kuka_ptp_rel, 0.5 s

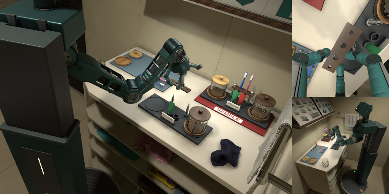R joints 61 44 104 22 -109 163, 357 -419 133, 4 -2 -100, -87 49 -5, 33, tips 0 -33 153, 18 10 150, -18 11 150. Torso joints 592. Base. Camera -616 -427 821, 77 12 -63, 22 -97 8

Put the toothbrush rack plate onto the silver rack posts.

PTP_REL {A1 6.25, A2 -1.63, A3 1.51, A4 1.02, A5 -2.18, A6 -1.38}
GRIP(17.7)
SET_thumb({thumb_x 0.0, thumb_y 1.0, thumb_z -1.0})
SET_middle({middle_x -1.2, middle_y -0.9, middle_z -0.5})
